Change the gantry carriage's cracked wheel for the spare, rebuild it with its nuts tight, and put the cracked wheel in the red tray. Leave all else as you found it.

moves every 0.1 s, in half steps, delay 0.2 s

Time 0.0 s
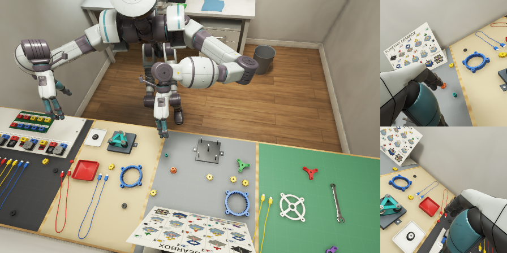C558 R342678399500600500502500400119t521486652i530630654m506630655e267692480 L460700384500600499497501600119t522514652i530370654m506370654e563681450

hold
Li499500500m500502500
Li497500500m500524498
Li495500500m500553482
Li494500499m502565454
Li495500499m503546450
Li497498499m502519466
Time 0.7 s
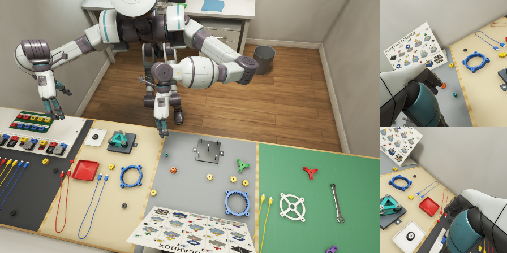C558 R342678399500600500502500400119t521486652i530630654m506630655e267692480 L460700384500600499497501600108t522514652i527370653m506400650e563681450

Lm501505486
Lm500502492
Lm500500494
R500496500 L500496500
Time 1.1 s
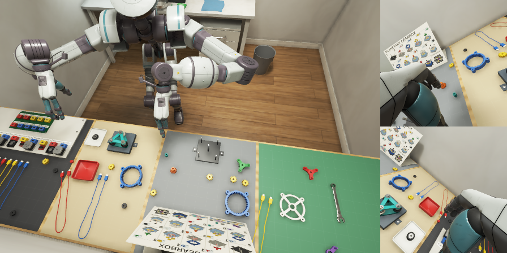C558 R342678399500600500502500400119t521486652i530630654m506630655e267692480 L460700384500600499497501600085t522514652i522372653m508445599e563681450

R500488500e498484504 L500488500e492512496
R501476502e496470508 L500476500e486516496
R500464503e498458510 L498464501e485506497
R500456503e499454506 L500454503e484494500
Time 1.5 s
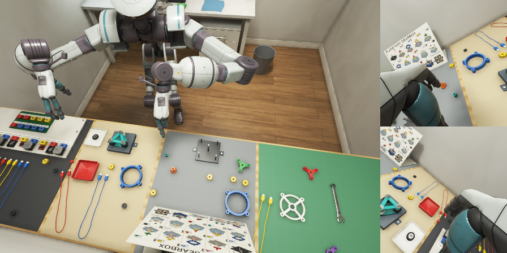C558 R342677399500600500503500400119t521486652i530630654m506630655e267691480 L460699384500600499497501600085t522514652i522370653m508445593e562682450

R498448501e501448504 L500448500e483486498
R500440500e503446500 L502442499e482480497
R502446499e501448502 L499446498499500498500e486474499
R502450499e501452504 L500450500e488472502
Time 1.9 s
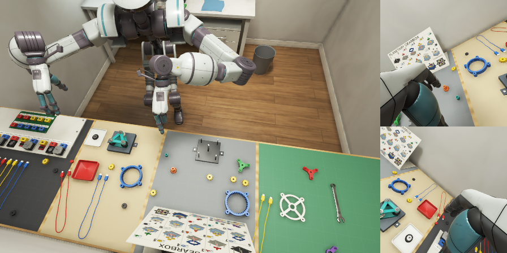C558 R342668399500600500502500400119t521486652i530630654m506630655e267682481 L460690385500600499497501600085t522514652i522370653m508445593e559681449

R500452500e501452504 L500452500e490472500
R498454501497500500500e499454506 L500454500e491470502
R500458500e499458506 L500458500e491472502
R500458500e501458504 L500458500e491472502
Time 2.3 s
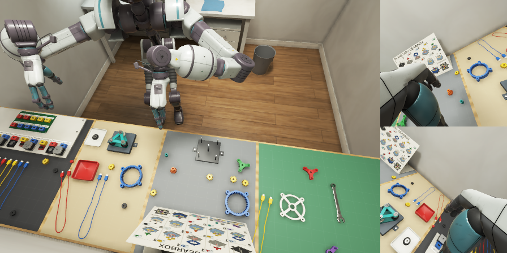C558 R342658399500600500502500400119t521486652i530630654m506630655e268671481 L460680385501600499497501600085t522514652i522370653m508445593e556675449

R500454500500500500500e501454502 L500454500e491470502
R500456500e501454504 L500456500e493468503
R500452500e501450504 L500454500e493468503
R500452500e501450504 L500452500e491466505
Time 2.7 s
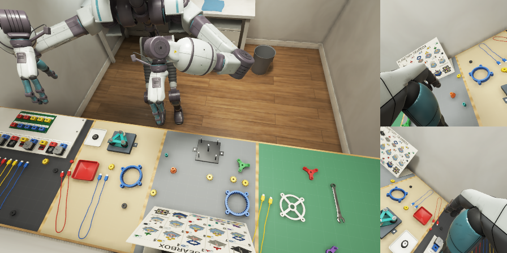C558 R342649399500600499502499400119t521486652i530630654m506630655e268662482 L460671385501600499497502600085t522514652i522370653m508445593e554669450

R500450500e499448506 L500450500e491466505
R500454500e501448507 L498452501e491466505
R500454500e499448508 L500456500e492466506
R500456500e499452508 L500458500e491468508
